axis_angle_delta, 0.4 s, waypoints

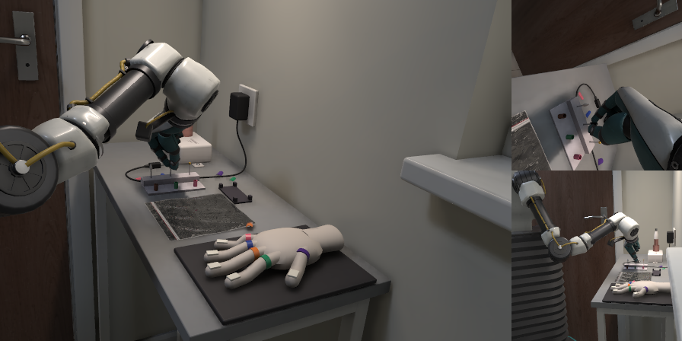R 506 -245 47, 43 2 -90, 11 99 8, 0, tips 15 38 125, 16 57 126, 6 44 74, -10 40 66, -21 39 59. Base. Camera -149 -781 345, 83 44 -34, 49 -87 9

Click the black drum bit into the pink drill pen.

position: 2.0 1.2 5.2; thumb: 0.0 0.1 0.0; index: 0.0 -0.3 -0.1; middle: 0.0 0.0 0.0; ring: 0.0 0.0 0.0; little: 0.0 0.0 0.0
base: 0.0 0.0 0.0
